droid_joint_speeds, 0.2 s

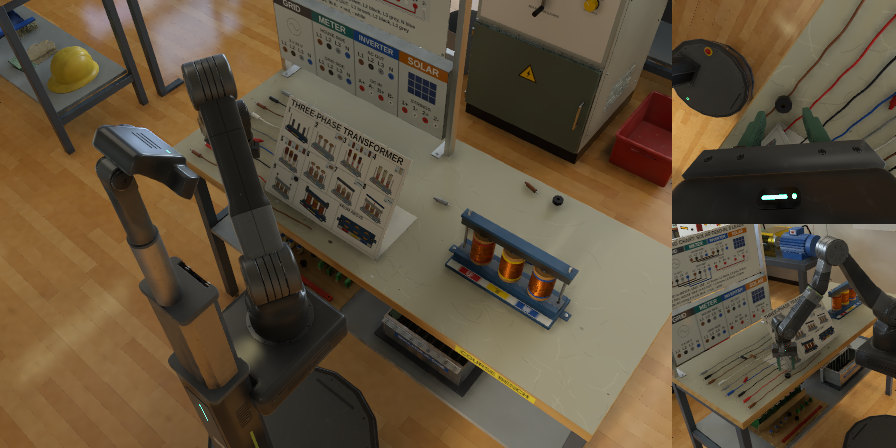R joints -63 47 88 0 44 109, 350 415 61, 0 0 -100, 73 69 0, 52. Torso joints 528. Base. Camera -432 -712 1437, 45 45 -77, 66 -75 -5

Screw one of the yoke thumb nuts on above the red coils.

[-0.01, 0.10, 0.00, 0.00, -0.10, -0.46, 0.52, 0.000, 0.000, 0.000, 0.00]
